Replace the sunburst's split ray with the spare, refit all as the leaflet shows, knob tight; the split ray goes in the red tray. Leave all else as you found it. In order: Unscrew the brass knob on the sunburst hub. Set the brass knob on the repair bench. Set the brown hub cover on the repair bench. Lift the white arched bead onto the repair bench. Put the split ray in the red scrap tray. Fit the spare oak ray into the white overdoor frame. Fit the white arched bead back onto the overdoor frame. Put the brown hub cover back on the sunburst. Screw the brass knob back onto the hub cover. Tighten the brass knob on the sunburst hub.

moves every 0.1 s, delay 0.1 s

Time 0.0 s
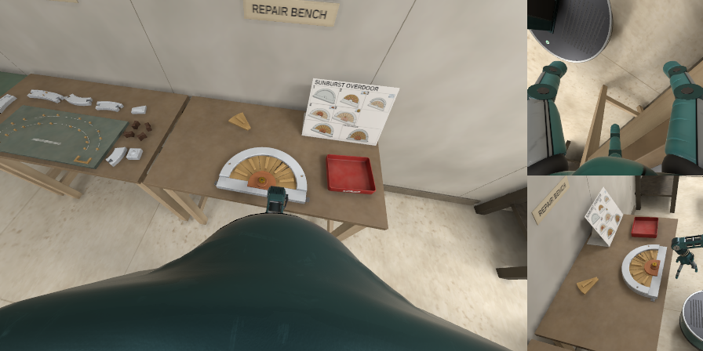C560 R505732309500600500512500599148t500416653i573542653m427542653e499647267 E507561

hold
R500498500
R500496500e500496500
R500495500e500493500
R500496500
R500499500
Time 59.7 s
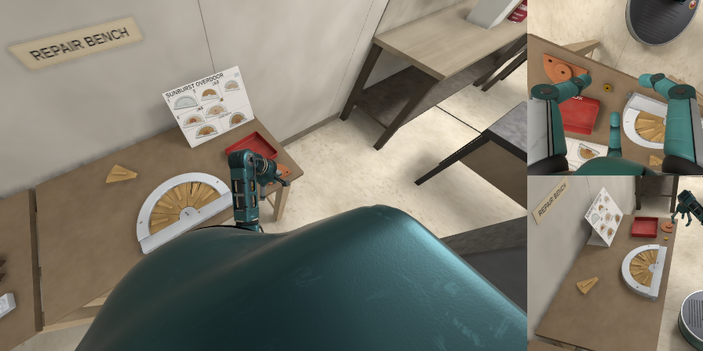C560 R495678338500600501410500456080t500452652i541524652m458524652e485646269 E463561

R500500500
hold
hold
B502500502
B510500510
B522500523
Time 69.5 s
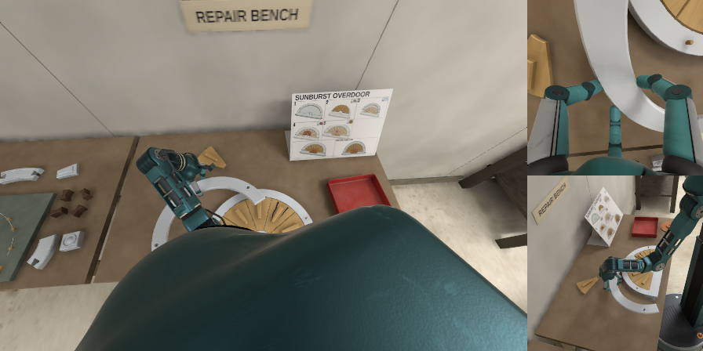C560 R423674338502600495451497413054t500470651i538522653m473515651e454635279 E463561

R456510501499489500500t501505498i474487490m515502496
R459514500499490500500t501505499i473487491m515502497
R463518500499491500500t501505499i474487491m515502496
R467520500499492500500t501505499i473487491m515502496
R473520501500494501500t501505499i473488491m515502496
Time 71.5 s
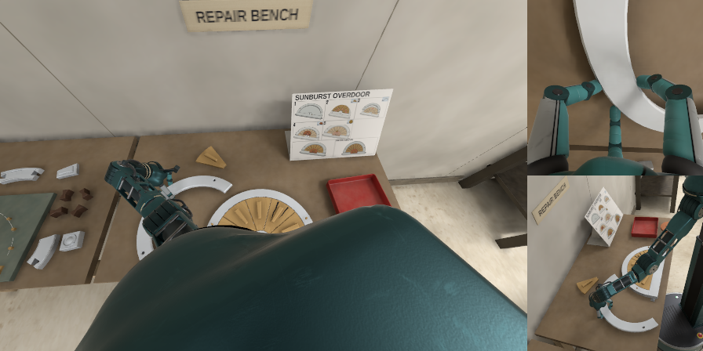C560 R392689339503600494475495403054t500469650i538522652m473515651e436620284 E463561

Rt501505499i473488491m515502496
R500501500t501505499i473488491m515502496
R500503500499500500500t501505498i473488490m515502496
R500505500t501505498i473488490m515502496
R500507500499499500500t501505499i473488491m515502497
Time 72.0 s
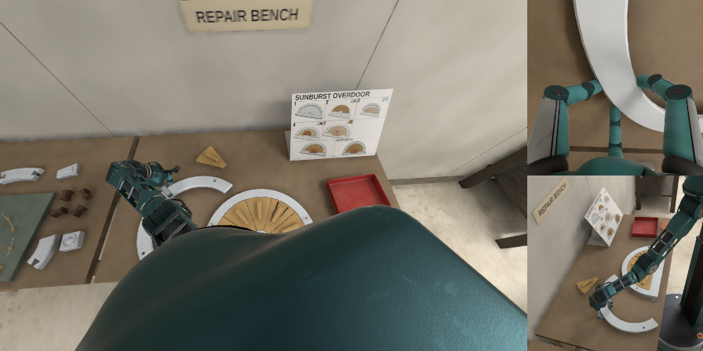C560 R391691339503600494475495403054t500469650i538522652m473515651e436620285 E463561

R500508500t501505499i473488491m515502496
R500508500t501505499i473488491m515502496
R500506500t501505498i473488490m515502496
R500505500t501504499i479491494m511501497
Rt500501500i493497499m504501500
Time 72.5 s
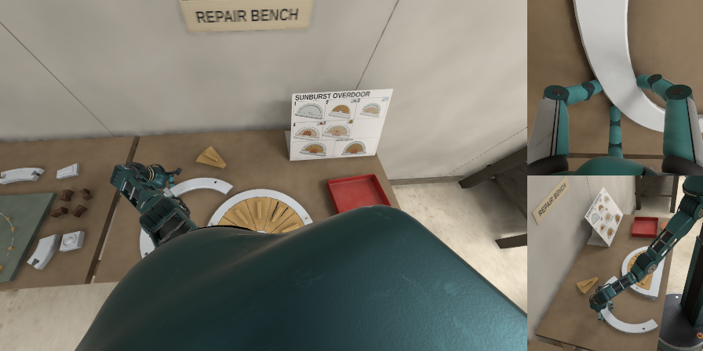C560 R391694339503600493476494403053t500470650i538522652m473515651e435618286 E463561

Rt500499500i501500500m499500500
Rt500498500m499501500
Rt500497501i501500500m498501500
Rt500496501i501500500m498501500
Rt500490502i503502500m493504501
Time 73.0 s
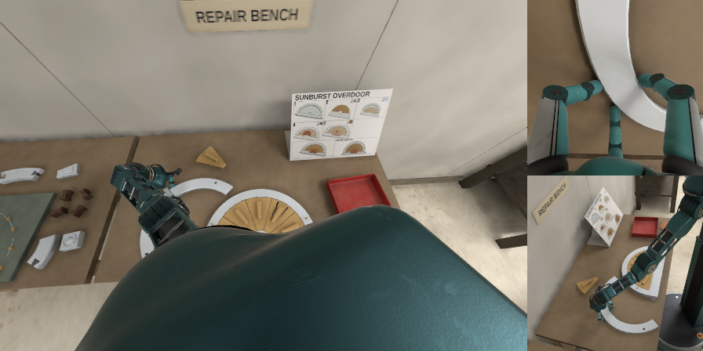C560 R391694339503600494476494403058t500469650i541524653m471517651e435618286 E463561

Rt500483502i506504500m490506501
Rt500481502i504503500m491505501
Rt500482502i501501500
Rt500486501i498499499
Ri496498499m498501500
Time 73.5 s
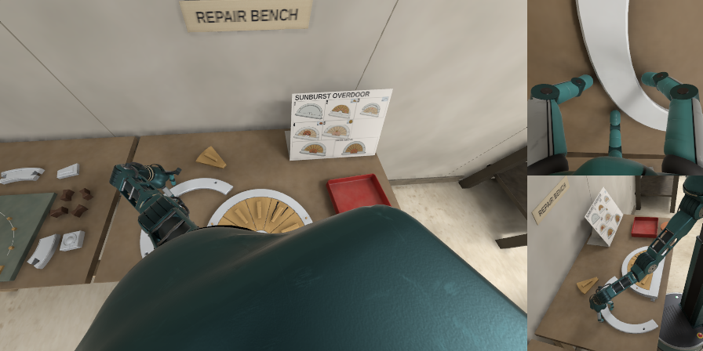C560 R391694339503600494476495403080t500451652i545526653m461522652e435618286 E463561

Rt500493501i496498500
Ri496498500
Rt500496501
Rt500498501
hold
R501501501t500499501
R501497500t500500501
R501492500t500501501
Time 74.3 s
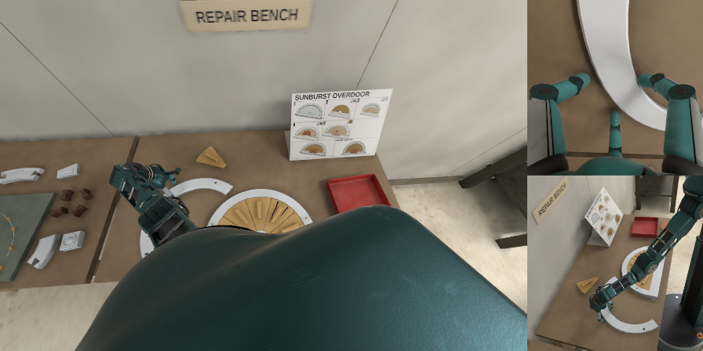C560 R391693339503600494476495403080t500449653i541523652m460523652e435618286 E463561

R501488500t500504500
R501488500t500504499
R501491500t500503499
R500496500
hold
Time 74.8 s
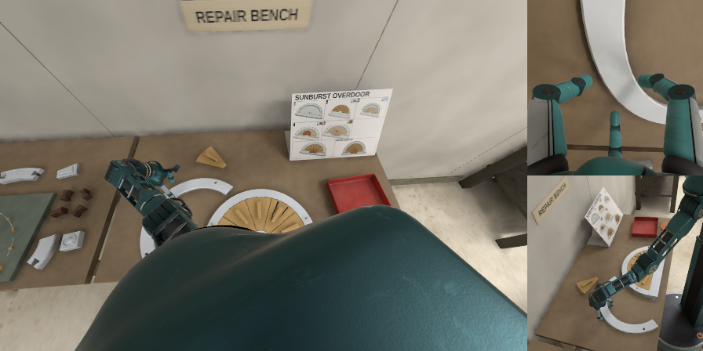C560 R391689339503600493476494403076t500453653i540523652m460523652e436620285 E463561

hold
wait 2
Rt500495502i505503502m495503502
Rt500482503i515509503m484509503
Rt500473502i525515502m474515502
Rt500470498i526515498m474515498
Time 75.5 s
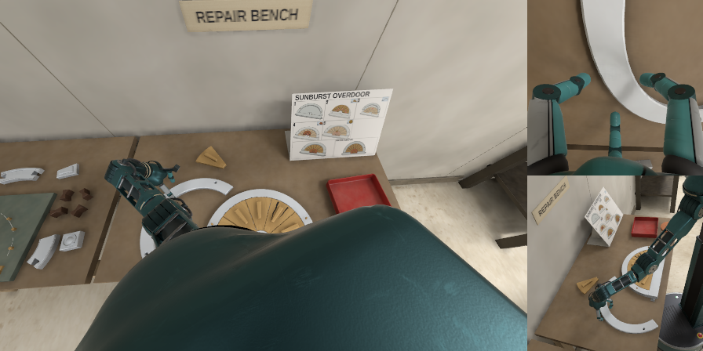C560 R391689339503600493476494403100t500441655i550529655m450529655e436620285 E463561

Ri518510497m482510497
hold
Rt500497499
hold
hold
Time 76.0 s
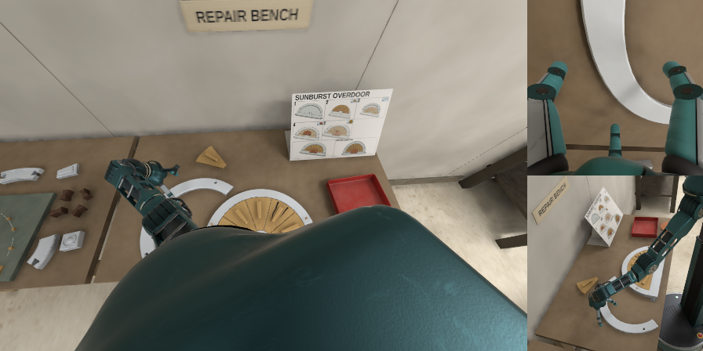C560 R391689339503600493476494403148t500416653i573542653m427542653e436620285 E463561

R502495500t500506500i498499500m502499500
R504489499t500512500i493496500m507496500
R512483498500501500500t500512500i490494500m510494500
R521478496500502500500t500509500i491495500m509495500
R532478493500502500500t500505500i491495500m509495500
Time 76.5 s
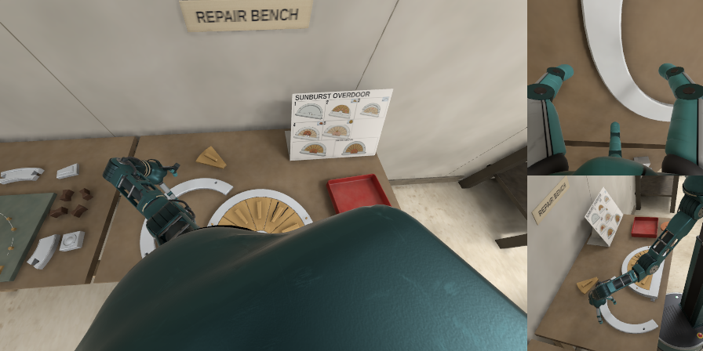C560 R395683338503600493475494403130t500428653i564537653m436537653e441625283 E463561

R540480492500503500500t500504500i491495500m509495500
R548487491501504500500t500504500i491495500m509495500
R554493490501504500500t500506500i491495500m509495500
R560498488500505500500t500507500i491495500m509495500
R565500487500505500500t500508500i491495500m510494500
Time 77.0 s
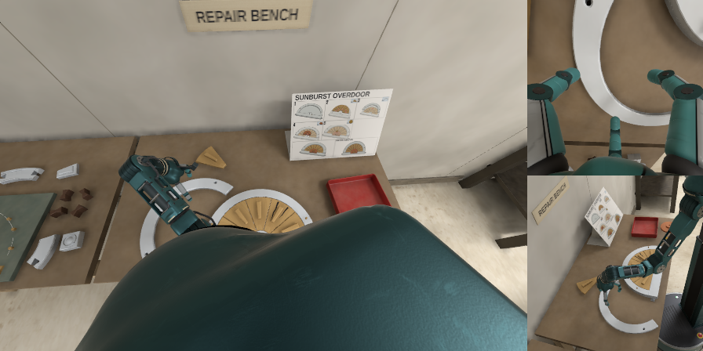C560 R419675334501600495469496405104t500437653i551529653m449529653e459639274 E463561

R568501487501505499500t500508500i490494500m510494500
R571501486501506499500t500508500i490494497m510494497
R572501486501506499500t500508500i490494492m510494491
R571500486501505500500t500508500i490494487m510494487
R570500487501505500500t500511495i491495487m509495487
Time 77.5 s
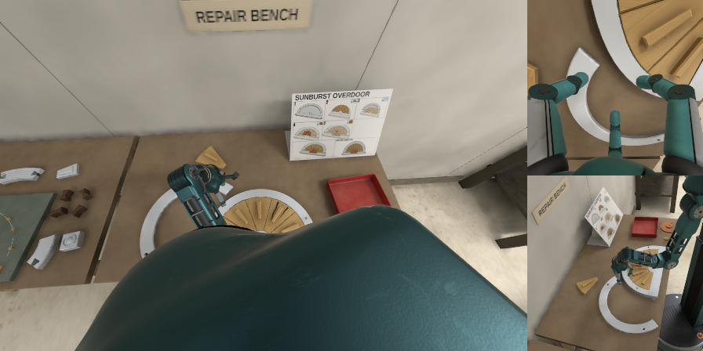C560 R456675326500600497459497409070t500449653i534520647m466520647e479648259 E463561

R569501487501506499500t500512490i497498493m504498493
R565501487501505499500t500511487i498499496m502499496
R561501488501505499500t500510491i499499498m501499498
R555502489501505499500t500506500i493496496m506496497
R549505491501504499500t500499501i499500500m500500501
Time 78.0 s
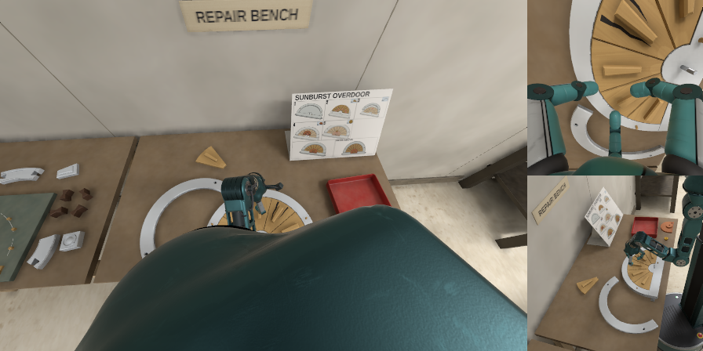C560 R488676320499600499452499413048t500466640i528516637m473516636e486649248 E463561

R542510492501503499500t500500496m499501501
R534513493500503499500t500502497i498499499m502499499
R524513496t500501497i502501500m499501500
R515511498500501499500
R507506499t500500498
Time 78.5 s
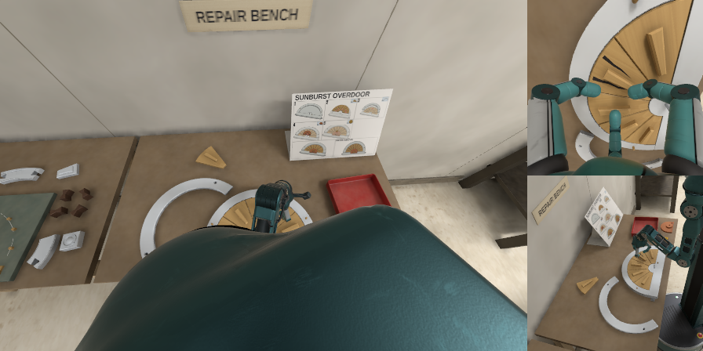C560 R508681316499600500447499415043t500469638i525514635m475514635e486649242 E463561

Rt500500499
hold
hold
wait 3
R500502499
R500504499
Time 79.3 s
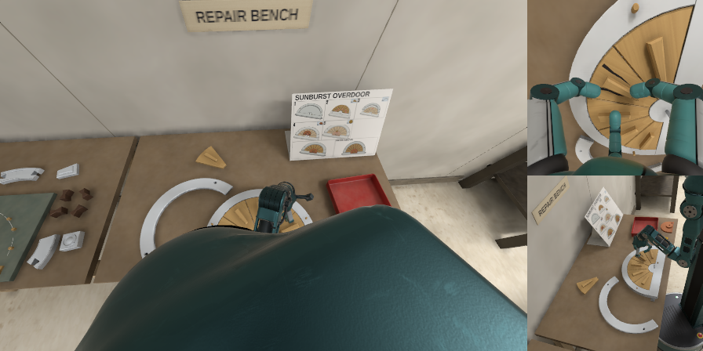C560 R510682315500600500446500416046t500468636i527516636m473516636e486649241 E463561

R499507500
R499509500
R500511499
R500512499
R500513500
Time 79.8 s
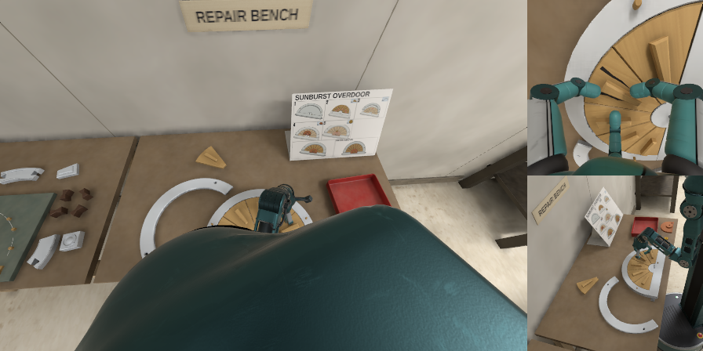C560 R510687315500600500446500416046t500468636i527516636m473516636e485649239 E463561

R500512500t500502500i498499500m502499500
R500509500t500504500i496498500m504498500
R500506500
Rt500505500i496498500m504498500
Rt500499500i496498500m504498500
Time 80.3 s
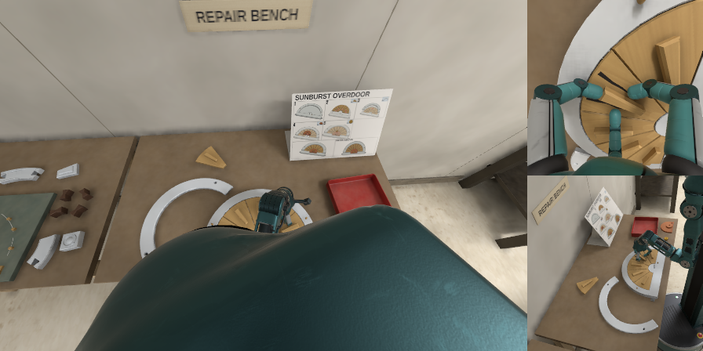C560 R510692315500600500446500416038t500473636i524514636m477513636e485649238 E463561

Rm504498500
Ri496498501m504498500
Ri496498500m504498500
Ri496498500m504498500
Ri496498500m504498500
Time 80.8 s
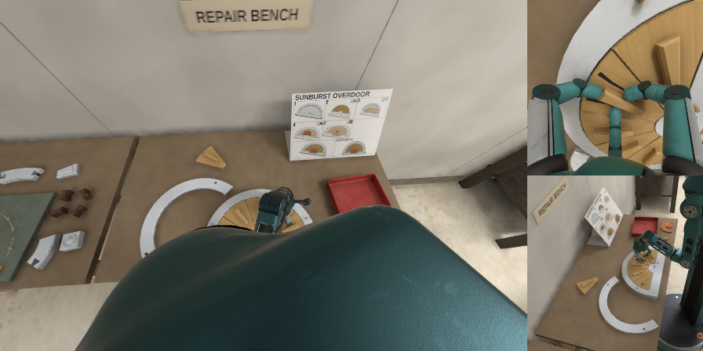C560 R510692315500600500446500416031t500471636i519511636m482510636e485649238 E463561

Ri496498500m504498500
Ri496498500m502499500
Rt500497501i498499500m499500500
Rt500501500i495497497m505497497
Rt500505498i490495493m510494493
Rt500510495i487492489m514492489
hold
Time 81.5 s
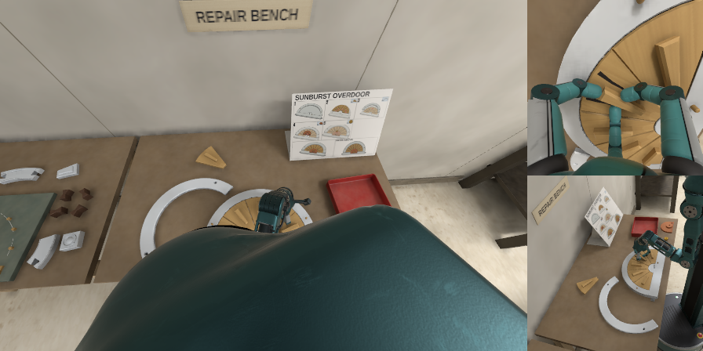C560 R510692315500600500446500416026t500471636i515509637m484509637e485649238 E463561

Rt500506497
hold
Rm515492489
R500496500
R500491500
R500485500
R501479501
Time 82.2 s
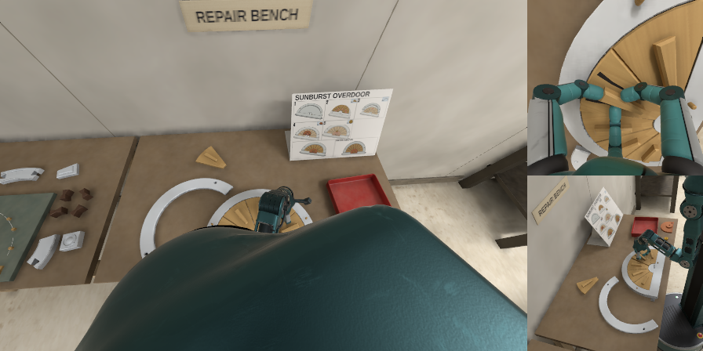C560 R510688315500600500446500416025t500473635i515509637m484509636e485649239 E463561

R506476502500502500500
R513477502500505500500
R523480504500507500500
R531485506500509500500
R539492507499512500500
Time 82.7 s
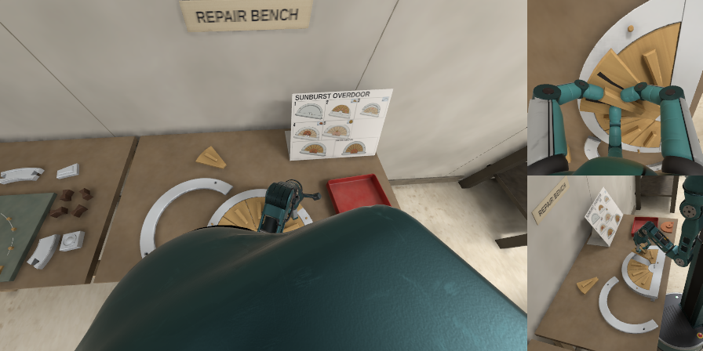C560 R517678316500600501440500420025t500473635i515509637m484509636e487649245 E463561

R546496508499513500500
R552499510499513500500t500505498i486493489m515493489
R555499510500513500500i486493489m515493489
R558499511500513500500i486493489m515493489
R560500511500512500500i485493489m515493489
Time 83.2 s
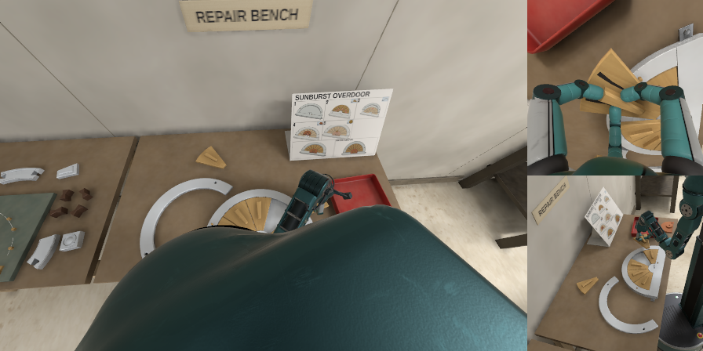C560 R544676321498600500423498437025t500473635i515509636m484509636e496648259 E463561

R561500511499511500500i485493489m516493489
R560499511499510499500i485493489m516493489
R559499511500509499500t500504499i485493489m516493489
R556500510500508499500i485494489m516493489
R551502509500508499500i485494489m516493489
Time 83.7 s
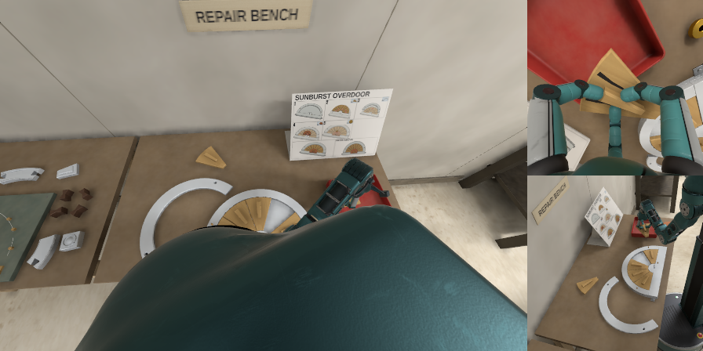C560 R579677327497600498411496454025t500473635i515509637m484509637e519637276 E463561

R546504509500509499500i485494488m516493488
R539509508501508500500i485494488m516493488
R532513507501507499500i485494488m516493488
R522513504500505499500i485494488m516493488
R513509504500503499500i485494488m516493488
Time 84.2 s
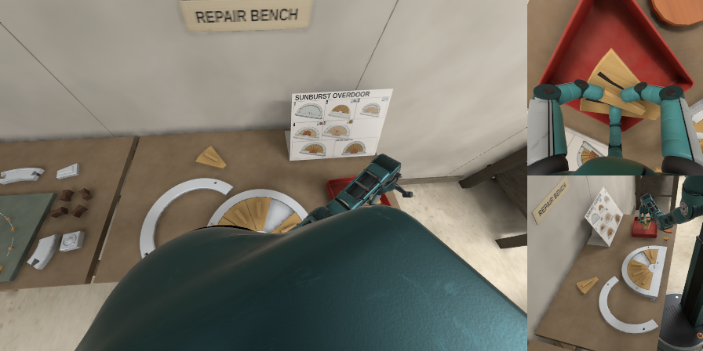C560 R598682330496600499406496466025t500473636i515509637m484509637e533625283 E463561

R506505502i485494488m516494488
Ri485494488m516494488
Ri485494489m516494488
Ri485494489m516494488
Ri485494489m516494488
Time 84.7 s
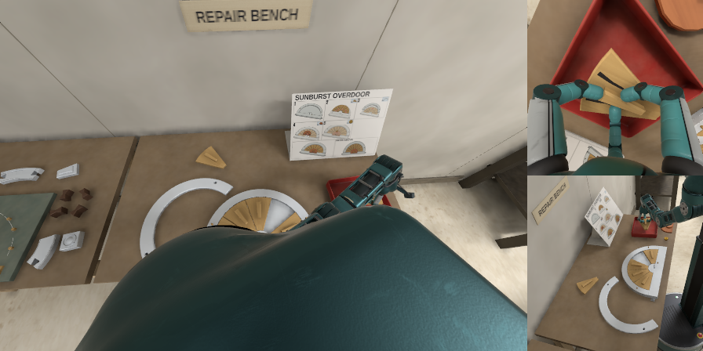C560 R600683331497600499406497467025t500473636i515509637m484509637e534623284 E463561

Ri485494489m516494488
Ri485494489m517494488
Ri484494489m517494488
Ri484494489m517494488
Ri484495489m517494488
Ri484495488m517494488
Ri484495488m517494488
R499501500i484495488m517494487
R499503500501500500500i484495488m517494487
R498507499501500501500t500504499i484495488m517494487
R498510499i484495488m517494487
R498512499i484495488m517494487
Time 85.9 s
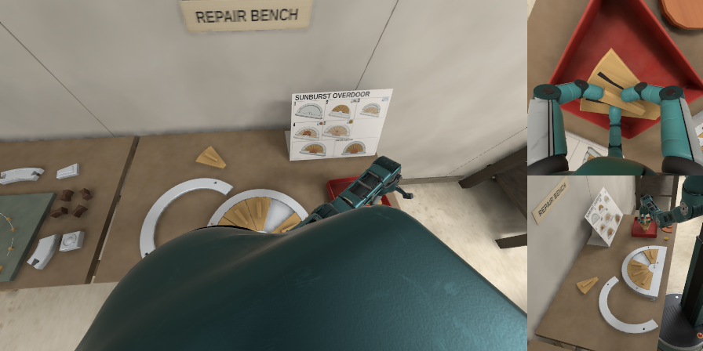C560 R599685331496600500406496467025t500473636i515509637m484509637e534624283 E463561

R498513500501500500500i484495488m517494487
R499513500i484495488m517494487
R499512499i484495488m517494487
R500509500i484495488m517494487
R500507500t500503499i487496491m513495491
